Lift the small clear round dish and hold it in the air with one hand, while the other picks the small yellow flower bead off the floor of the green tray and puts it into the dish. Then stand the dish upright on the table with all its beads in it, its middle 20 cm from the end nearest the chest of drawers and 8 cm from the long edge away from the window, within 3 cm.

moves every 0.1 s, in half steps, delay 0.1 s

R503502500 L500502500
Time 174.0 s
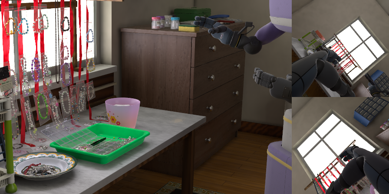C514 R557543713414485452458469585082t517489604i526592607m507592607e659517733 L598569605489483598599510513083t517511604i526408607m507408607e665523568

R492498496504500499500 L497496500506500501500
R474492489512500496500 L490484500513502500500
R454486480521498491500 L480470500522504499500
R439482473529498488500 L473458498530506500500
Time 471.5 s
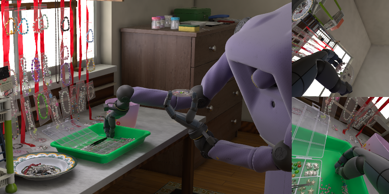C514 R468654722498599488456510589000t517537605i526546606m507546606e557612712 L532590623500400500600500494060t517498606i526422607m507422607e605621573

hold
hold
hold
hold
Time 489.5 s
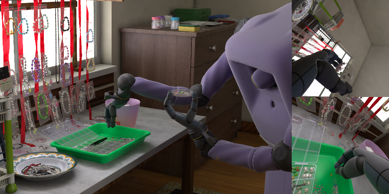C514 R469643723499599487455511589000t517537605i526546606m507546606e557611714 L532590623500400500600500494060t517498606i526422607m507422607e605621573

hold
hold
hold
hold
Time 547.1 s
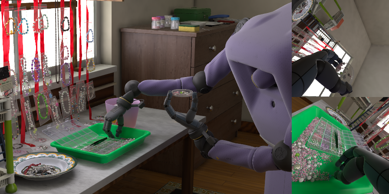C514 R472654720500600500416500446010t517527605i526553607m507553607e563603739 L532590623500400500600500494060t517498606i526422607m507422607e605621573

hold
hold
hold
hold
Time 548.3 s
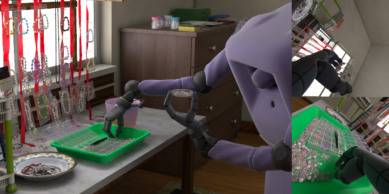C514 R472654720500600500416500446010t517527605i526553607m507553607e563603739 L532590623500400500600500494060t517498606i526422607m507422607e605621573

hold
hold
hold
hold
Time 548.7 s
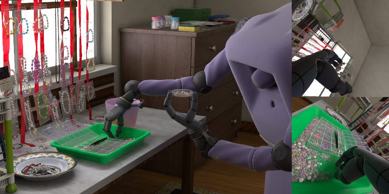C514 R472654720500600500416500446010t517527605i526553607m507553607e563603739 L532590623500400500600500494060t517498606i526422607m507422607e605621573

hold
R502502499
R503504498
R503502498501500502500
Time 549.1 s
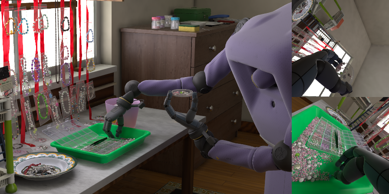C514 R472654720500600500416500446010t517527605i526553607m507553607e563603739 L532590623500400500600500494060t517498606i526422607m507422607e605621573

hold
hold
hold
Rt500504500i500494499m500494499
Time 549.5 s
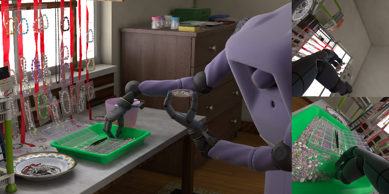C514 R472654720500600500416500446010t517527605i526553607m507553607e564603739 L532590623500400500600500494060t517498606i526422607m507422607e605621573

hold
Ri500494500m500494500
Rt500504500i500495500m500495500
Rt500504500
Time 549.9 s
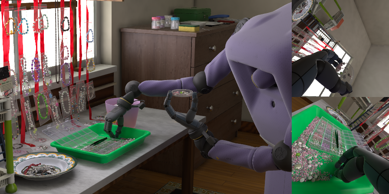C514 R472654720500600500416500446001t517531605i526547606m507547606e564603739 L532590623500400500600500494060t517498606i526422607m507422607e605621573

Ri500495500m500495500
Rt500504500i500495500m500495500
Rt500504500
Rt500505500
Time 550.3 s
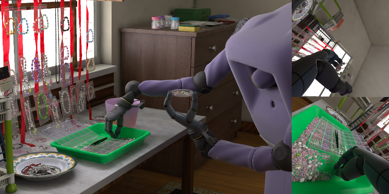C514 R472654720500600500416500446000t517533606i526543607m507543607e564603739 L532590623500400500600500494060t517498606i526422607m507422607e605621573

Rt500506499
Rt500507499
Rt501511496i500493497m500493497
Rt502518492i500489494m500489494
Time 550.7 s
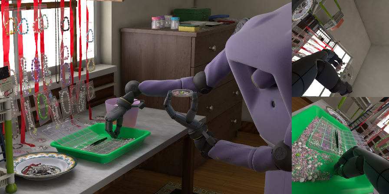C514 R472654720500600500416500446000t517535607i526543607m507543607e564603739 L532590623500400500600500494060t517498606i526422607m507422607e605621573

Rt501513495i500492496m500492496
hold
hold
hold
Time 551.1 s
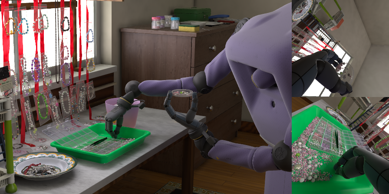C514 R472654720500600500416500446000t516537606i526541607m507541607e564603739 L532590623500400500600500494060t517498606i526422607m507422607e605621573

hold
Rt502513495i500493496m500493496
hold
hold
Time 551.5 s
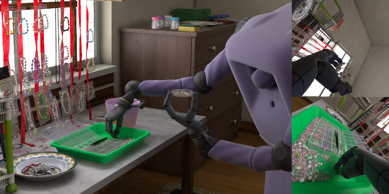C514 R472654720500600500416500446000t516537606i526541607m507541607e564603739 L532590623500400500600500494060t517498606i526422607m507422607e605621573

Rt502511496
hold
hold
hold
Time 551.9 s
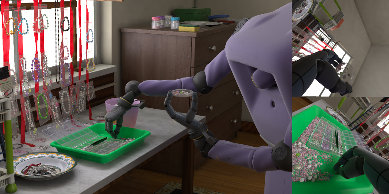C514 R472654720500600500416500446000t516536606i526541607m507541607e564603739 L532590623500400500600500494060t517498606i526422607m507422607e605621573

hold
hold
hold
hold
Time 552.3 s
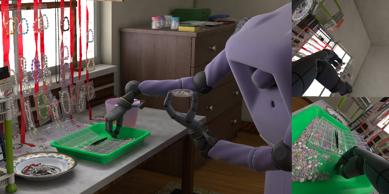C514 R472654720500600500416500446000t516536606i526541607m507541607e564603739 L532590623500400500600500494060t517498606i526422607m507422607e605621573

hold
hold
hold
hold
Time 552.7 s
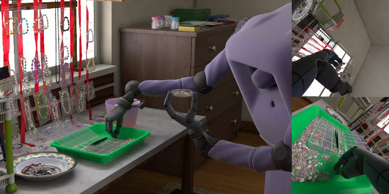C514 R472654720500600500416500446000t516536606i526541607m507541607e564603739 L532590623500400500600500494060t517498606i526422607m507422607e605621573

hold
hold
hold
hold
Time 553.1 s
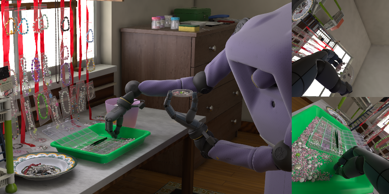C514 R472654720500600500416500446000t516536606i526541607m507541607e564603739 L532590623500400500600500494060t517498606i526422607m507422607e605621573

hold
hold
hold
hold
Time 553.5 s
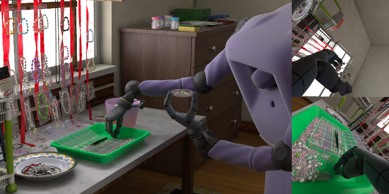C514 R472654720500600500416500446000t516536606i526541607m507541607e564603739 L532590623500400500600500494060t517498606i526422607m507422607e605621573

hold
hold
hold
hold
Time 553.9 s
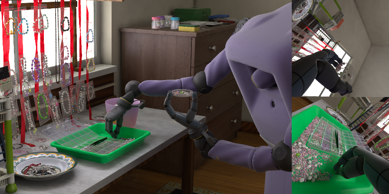C514 R472654720500600500416500446000t516536606i526541607m507541607e564603739 L532590623500400500600500494060t517498606i526422607m507422607e605621573

hold
hold
hold
hold
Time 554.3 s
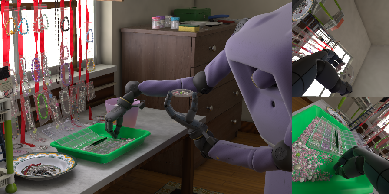C514 R472654720500600500416500446000t516536606i526541607m507541607e564603739 L532590623500400500600500494060t517498606i526422607m507422607e605621573

hold
hold
hold
hold
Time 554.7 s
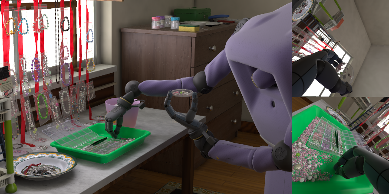C514 R472654720500600500416500446000t516536606i526541607m507541607e564603739 L532590623500400500600500494060t517498606i526422607m507422607e605621573

hold
hold
hold
hold
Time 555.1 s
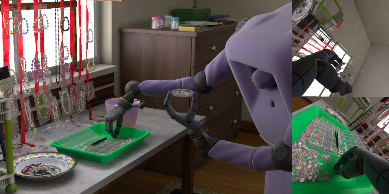C514 R472654720500600500416500446000t516536606i526541607m507541607e564603739 L532590623500400500600500494060t517498606i526422607m507422607e605621573

hold
hold
hold
hold
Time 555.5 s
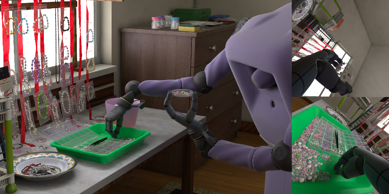C514 R472654720500600500416500446000t516536606i526541607m507541607e564603739 L532590623500400500600500494060t517498606i526422607m507422607e605621573

hold
hold
hold
hold
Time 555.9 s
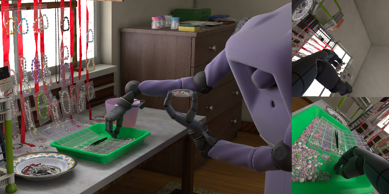C514 R472654720500600500416500446000t516536606i526541607m507541607e564603739 L532590623500400500600500494060t517498606i526422607m507422607e605621573

hold
hold
hold
hold
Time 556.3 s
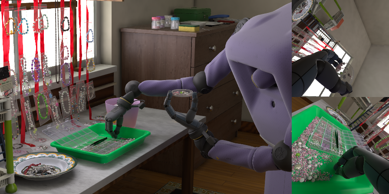C514 R472654720500600500416500446000t516536606i526541607m507541607e564603739 L532590623500400500600500494060t517498606i526422607m507422607e605621573

hold
hold
Rt502512495
hold
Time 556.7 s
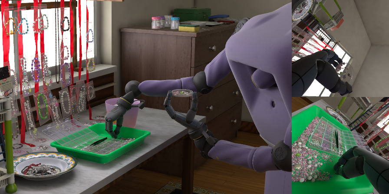C514 R472654720500600500416500446000t516536606i526541607m507541607e564603739 L532590623500400500600500494060t517498606i526422607m507422607e605621573

Rt502513495
hold
hold
hold
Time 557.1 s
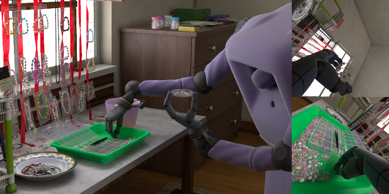C514 R472654720500600500416500446000t516536606i526541607m507541607e564603739 L532590623500400500600500494060t517498606i526422607m507422607e605621573

hold
hold
hold
hold
